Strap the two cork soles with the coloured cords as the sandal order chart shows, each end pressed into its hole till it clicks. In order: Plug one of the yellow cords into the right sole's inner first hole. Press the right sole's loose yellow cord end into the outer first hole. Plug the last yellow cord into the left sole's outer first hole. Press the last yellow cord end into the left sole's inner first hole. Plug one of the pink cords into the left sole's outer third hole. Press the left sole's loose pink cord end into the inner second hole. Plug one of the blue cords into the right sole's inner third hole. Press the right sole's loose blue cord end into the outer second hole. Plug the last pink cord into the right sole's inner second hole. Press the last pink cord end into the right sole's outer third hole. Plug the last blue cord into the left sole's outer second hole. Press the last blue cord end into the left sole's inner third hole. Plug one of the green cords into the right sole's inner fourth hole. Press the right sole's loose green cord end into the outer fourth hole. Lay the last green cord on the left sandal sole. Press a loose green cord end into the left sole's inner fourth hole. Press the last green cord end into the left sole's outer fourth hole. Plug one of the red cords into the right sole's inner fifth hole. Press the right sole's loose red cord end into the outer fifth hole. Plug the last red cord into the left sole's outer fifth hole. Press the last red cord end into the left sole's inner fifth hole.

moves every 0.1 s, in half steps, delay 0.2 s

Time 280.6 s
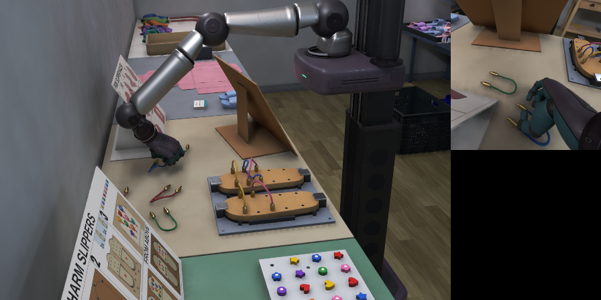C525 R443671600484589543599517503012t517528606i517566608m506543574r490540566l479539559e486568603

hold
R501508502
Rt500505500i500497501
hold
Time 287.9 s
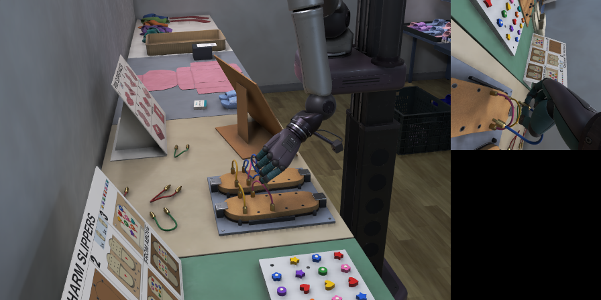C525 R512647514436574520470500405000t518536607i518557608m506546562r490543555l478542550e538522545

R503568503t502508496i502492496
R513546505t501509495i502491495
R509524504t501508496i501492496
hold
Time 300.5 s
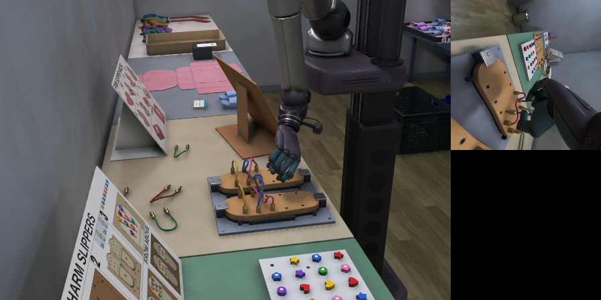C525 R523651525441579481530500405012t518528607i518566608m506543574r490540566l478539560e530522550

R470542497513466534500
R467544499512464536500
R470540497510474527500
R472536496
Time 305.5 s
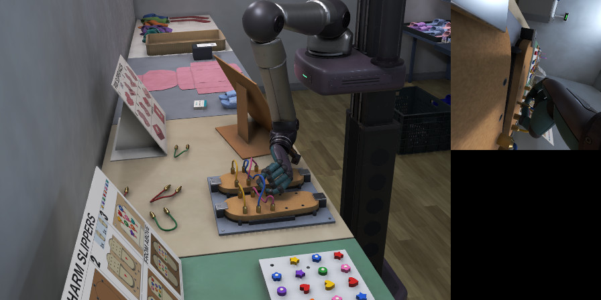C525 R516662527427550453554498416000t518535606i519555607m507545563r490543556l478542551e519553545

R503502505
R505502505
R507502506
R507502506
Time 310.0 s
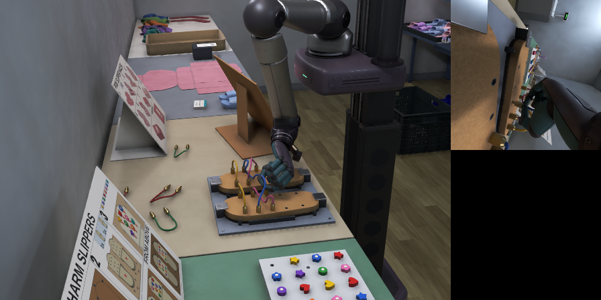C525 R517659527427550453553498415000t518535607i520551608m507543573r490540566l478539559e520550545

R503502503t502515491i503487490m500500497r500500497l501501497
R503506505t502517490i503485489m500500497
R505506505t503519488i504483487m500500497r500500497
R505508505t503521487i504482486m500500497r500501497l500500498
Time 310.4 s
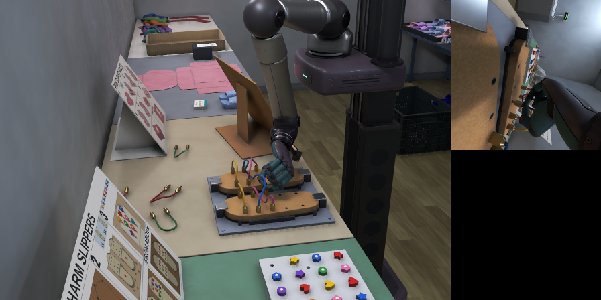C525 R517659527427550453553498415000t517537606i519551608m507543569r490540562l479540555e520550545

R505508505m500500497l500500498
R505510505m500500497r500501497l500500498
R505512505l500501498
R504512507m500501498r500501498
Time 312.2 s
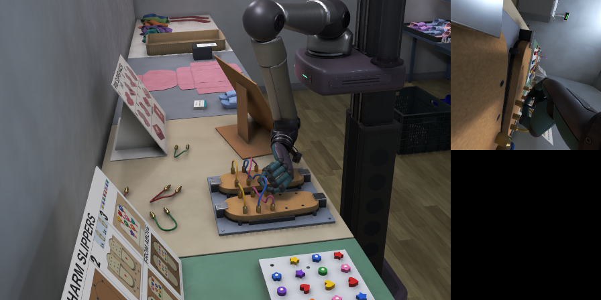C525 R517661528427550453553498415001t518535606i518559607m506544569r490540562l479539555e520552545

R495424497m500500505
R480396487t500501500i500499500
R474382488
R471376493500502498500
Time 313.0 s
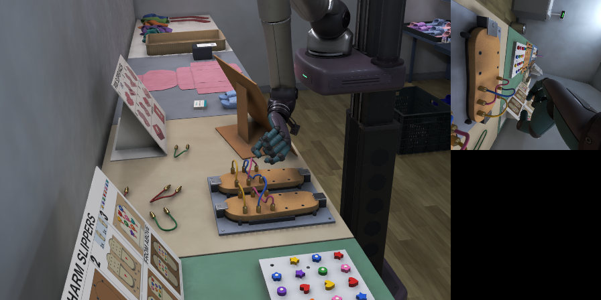C525 R514635527427551454553498415012t518528606i517567608m506543574r490540566l478539559e526522553

R555516502499496504500
R553534485
hold
R511506498
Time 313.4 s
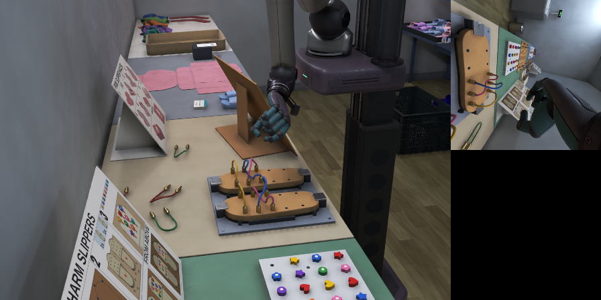C525 R518628531428551454553498415012t517528606i517567608m506543574r490540566l478539559e529515556

R503500503498500501500
hold
hold
hold
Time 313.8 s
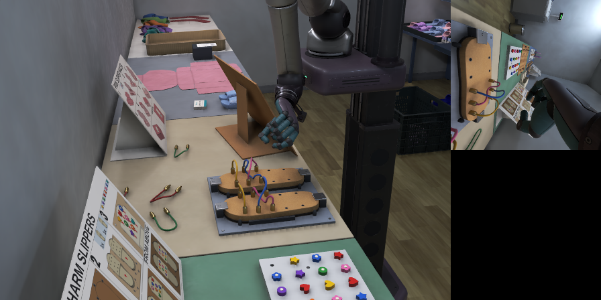C525 R520629530427550453553498415012t517528606i517567608m506543574r490540566l478539559e529517554

B503503500
B510512500
B518521500
B521525500
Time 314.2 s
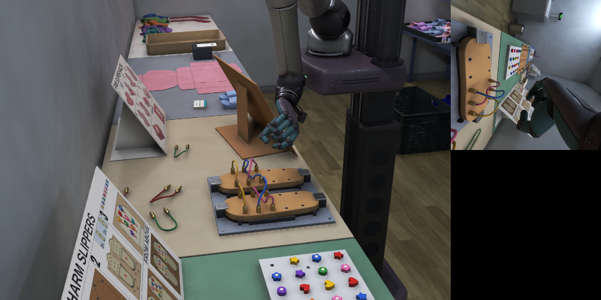C525 R520629529427550453553498415012t517528606i517567608m506543574r490540566l478539559e527517552

B516519500
hold
hold
hold
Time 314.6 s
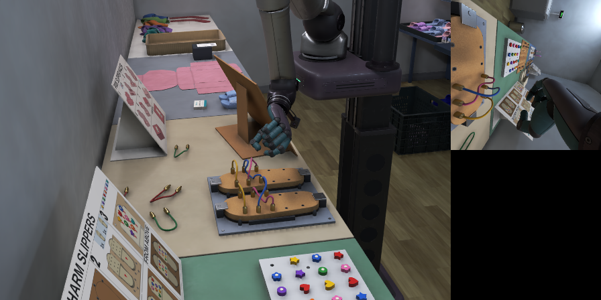C525 R513630518427550453553498415012t517528606i517567608m506543574r490540566l478539559e522517544

R501500502
hold
hold
hold
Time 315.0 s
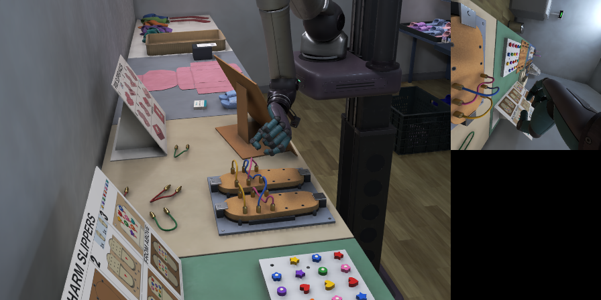C525 R514629520427550453553498415012t517528606i517567608m506543574r490540566l478539559e522517544

hold
R471490518507490504500
R440486529519478508500
R410496533527464516500
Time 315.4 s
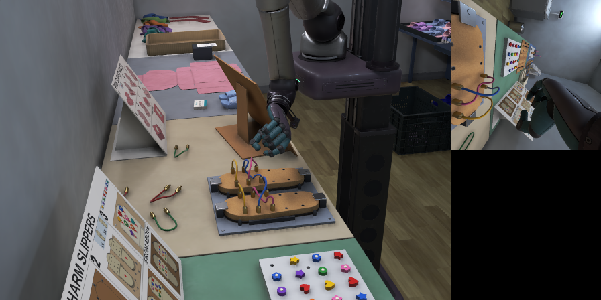C525 R514630519427550453554498416012t518528606i517567608m506543574r490540566l478539559e522517545

R399514528536456521500
R402532516539450525500
R410538508542448530500
R426540501542448532500
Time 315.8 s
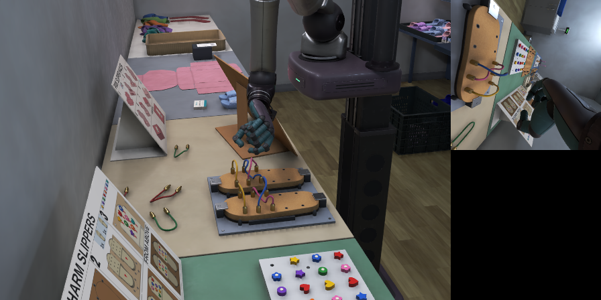C525 R499630523433551446569516429012t518528606i517567608m506543574r490540566l478539559e522511551

R435538497541450534500
R442536495541452534500
R446536496543452535500e531524456
R448534494545454535500
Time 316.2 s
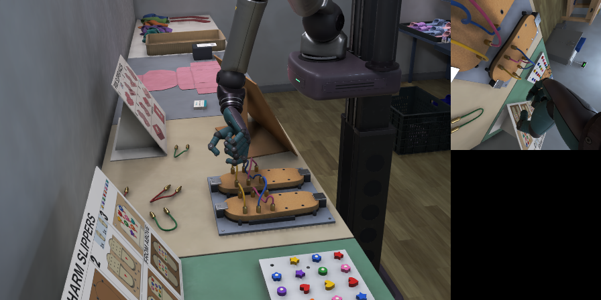C525 R487637523441553440580544460012t518528606i517567608m506543574r490540566l478539559e523513547

R452532493550456534500
R455530492552460533500
R457530492554464531500
R459530493557468528500
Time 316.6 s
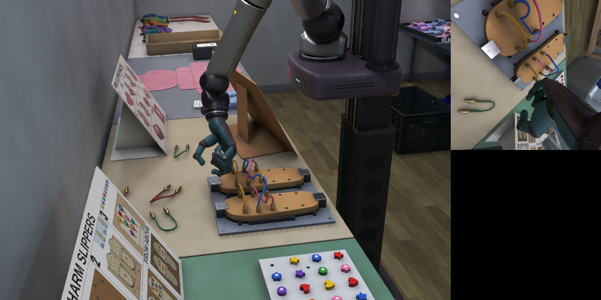C525 R479643522446557438577564492012t518528606i517567608m506543574r490540566l478539559e528517541

R459530491560470524500e575572425
R460528489565474521500
R460526489568478516500
R461526489572484510500
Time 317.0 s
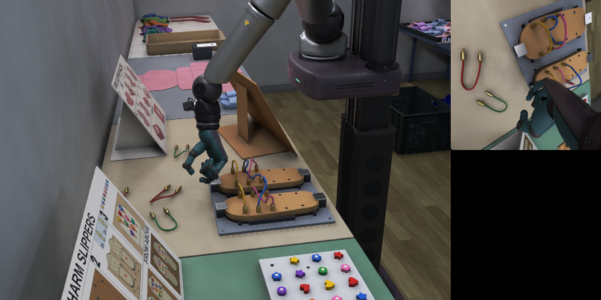C525 R471648521448567448563572529012t517528606i517567608m506543574r490540566l478539559e537524531

R461524491571488504500
R463524490572492498500
R463522490569498493500
R465520490566502489500
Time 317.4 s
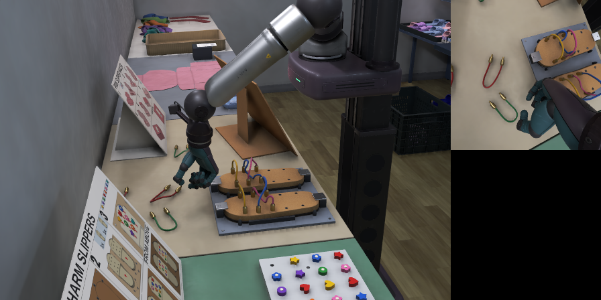C525 R464654519448582475553553566012t517528606i517567608m506543574r490540566l478539559e550550518

R471516493557504486500
R481508496539504491500
hold
hold
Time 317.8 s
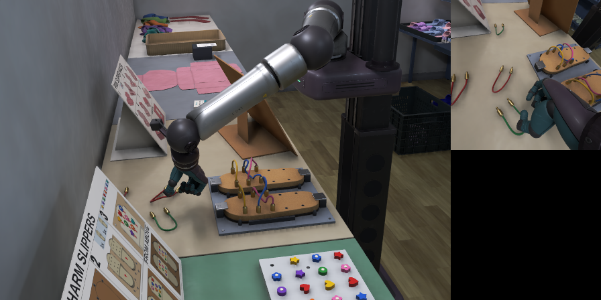C525 R459658518453588505556525579012t517528606i517567608m506543574r490540566l478539559e543566519

hold
hold
hold
R486528517495516495500
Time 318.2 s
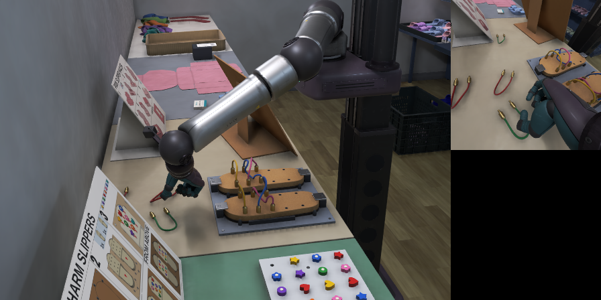C525 R457658518455588513557517580012t517528606i517567608m506543574r490540566l478539559e539571520

R472556533490532490500
R466574541490530490500
R472572534494518492500
R485560521
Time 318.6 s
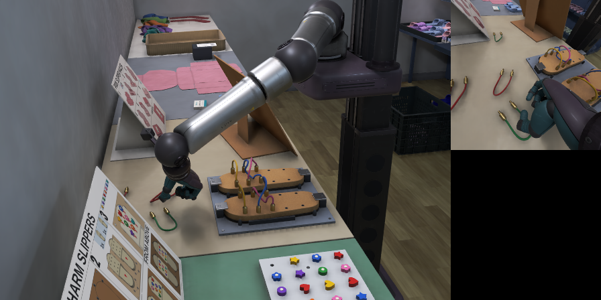C525 R455664521460590515566517574012t517528606i517567608m506543574r490540566l478539559e529576525

R493546513
R498532508
R499522504t500504500i500495500
R501512502
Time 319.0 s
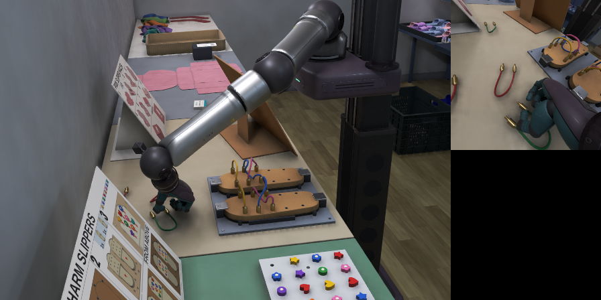C525 R452674525463591515570517570012t517528606i517567608m506543574r490540566l478539559e523582529

Rt500504500i500496501
Ri500497501
Rt500502500i500496501
Rt500502500
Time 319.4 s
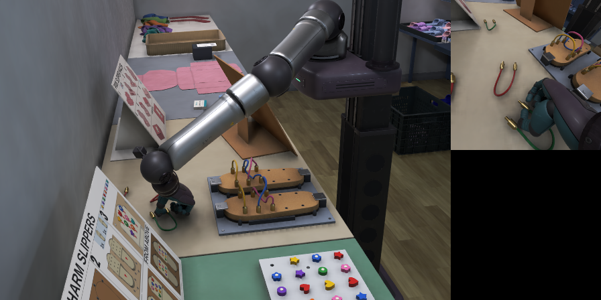C525 R452675525463591516570516570007t518531606i518563607m506543574r490540566l478539559e523583530

Rt500503500i500496501
Rt500503500i500496501
Rt500498500i500501501
Rt501504497i501496498m500500499r500500499l501500499
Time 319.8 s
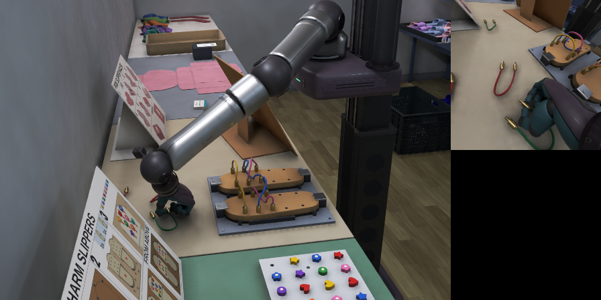C525 R452675525463592516570516570002t518534607i518559607m506543574r490540566l478539559e523584530

Rt501511493i502490494m500500497r500500497l501500497
Rt502516491i503486492
Rm500500497r500500497
Rt502515492i503486493m500500497r500500497l501500498
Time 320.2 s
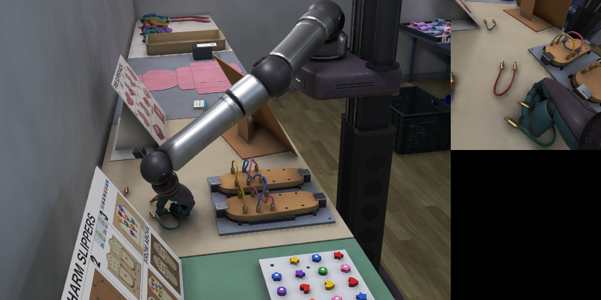C525 R452675525463592516570516570000t518535605i519558606m506543572r490540564l479539557e523584530

Rm500500497l501501498
Ri503486492m500500497r500500497l500501498
Rm500500497r500501497l500500498
hold
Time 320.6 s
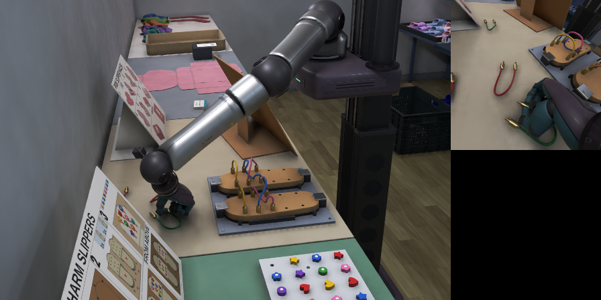C525 R452675525463592516570516570000t518536606i519557607m506544569r490540561l479540555e523584530

Rm500500497r500501498l500501498
R500502500
R500496500
R500486500m500501498r500501498l500501499
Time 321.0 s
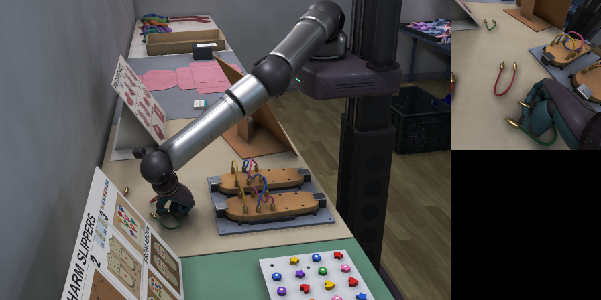C525 R452675525463592516570516570000t518536606i519557607m506544566r490541558l479540553e523584530

R500474502
R501452502t502513492i503487492l500501499
R503428503t501509495i502491495m500501499r499501499
R501404502t500506497i501494497
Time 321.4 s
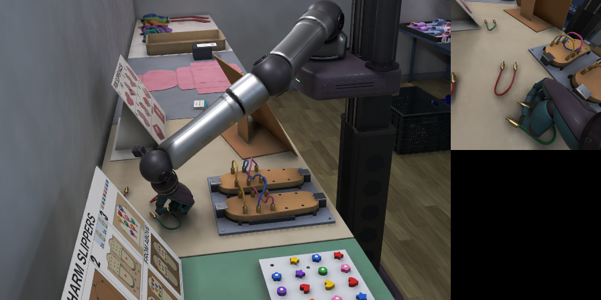C525 R451673525463592515569517570000t518536606i519557607m506544563r490542556l478542551e524581528

R501384502
R501370502r500501500
R503364503
R501362502
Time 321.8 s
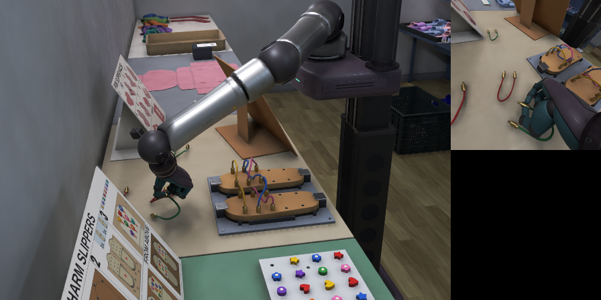C525 R451657525462591515569517570001t517536606i518557607m506545563r490543556l478542551e529568524

R503362503
R501362502t501507496i502492496
R501360502i502493496
R501386502t501508496i502491495
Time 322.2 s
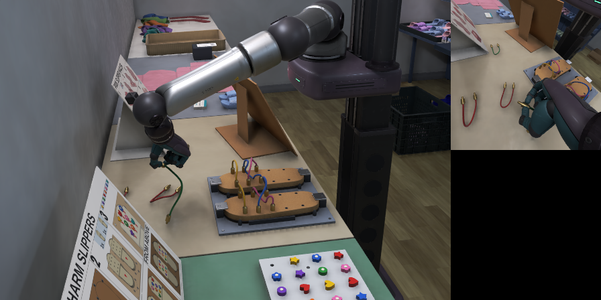C525 R451634525462591515569517570001t517536606i518557607m506545562r490543556l478542551e533555523

R501428502t501510495i501490494
Rt501512494i501488493
Rt501508496i501492495
Rt501506497i501494496
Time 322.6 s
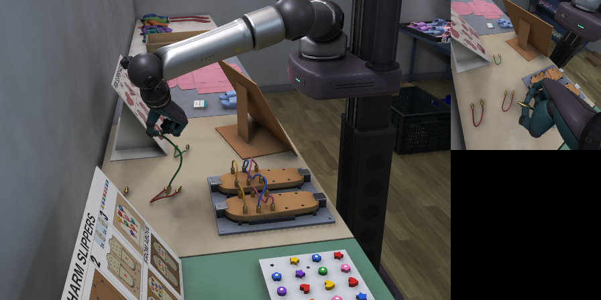C525 R452618525462591515569517570001t517536606i519557607m506545562r490543556l478542551e535547523

hold
hold
hold
hold
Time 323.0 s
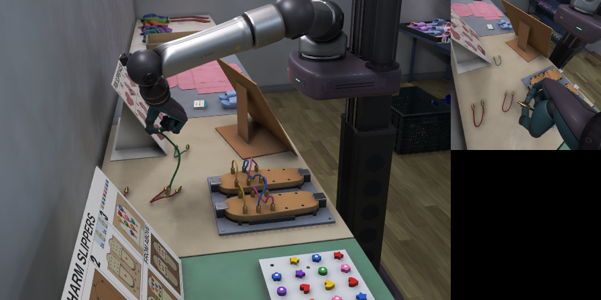C525 R451617525462591515569517570001t518536606i519557607m506545562r490543556l478542551e535547523

B494498500
B484496500
B470492499
B459489499
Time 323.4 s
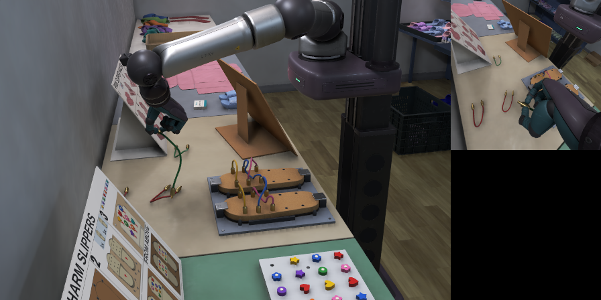C525 R452617525463592515569517570001t518536606i519557607m506545562r490543556l478542551e537547524

B449486499
B442485499
B438484499
B436484499
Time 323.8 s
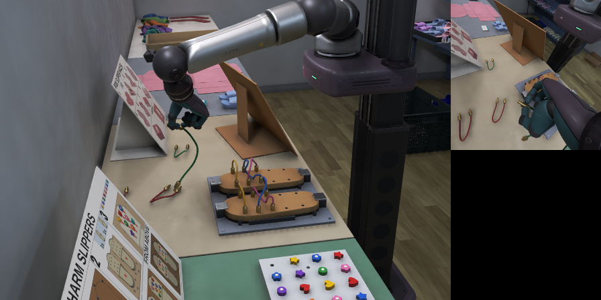C525 R467617532462591515570517570001t518536606i519557607m506545562r490543556l478542551e551547530

B438484499
B442484499
B449486499
B457489499
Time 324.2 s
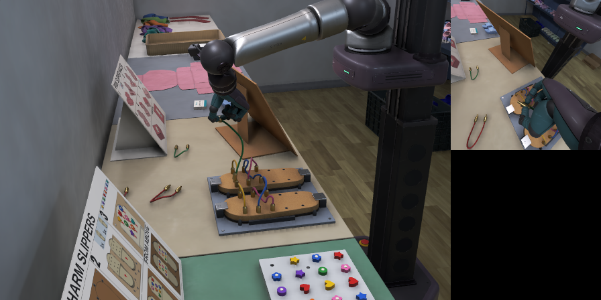C525 R492617542462591515570517570001t518536606i519557607m506545562r490543556l478542551e575547540

B468492499
B481495500
hold
hold
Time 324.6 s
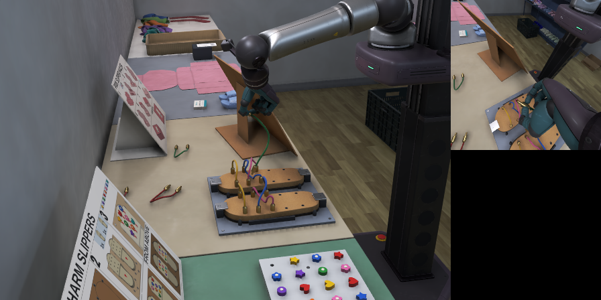C525 R511616550462591515570517569001t518536606i519557607m506545562r490543556l478542551e594547548

hold
hold
hold
hold
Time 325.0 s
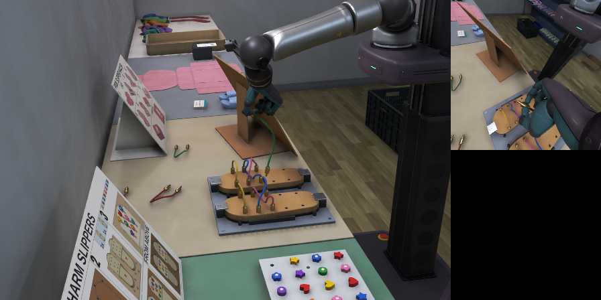C525 R511617550463591516570517570001t518536606i519557607m506545562r490543556l478542551e594547548

hold
hold
hold
hold
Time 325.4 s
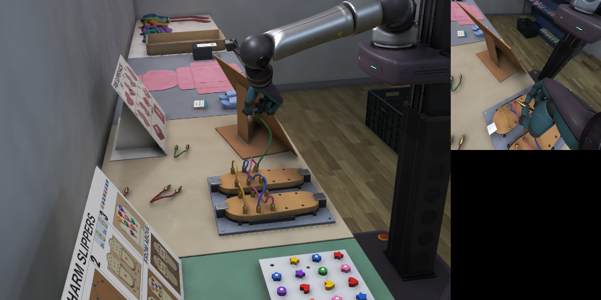C525 R511617550463591515570517570001t518536606i519557607m506545562r490543556l478542551e595547548

hold
hold
hold
hold
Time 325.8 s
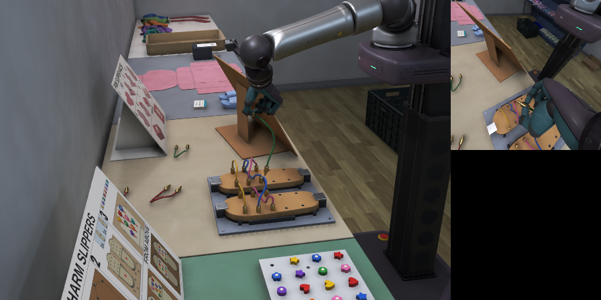C525 R511617551463591515570517569001t518536606i519557607m506545562r490543556l478542551e595547548

hold
hold
hold
hold
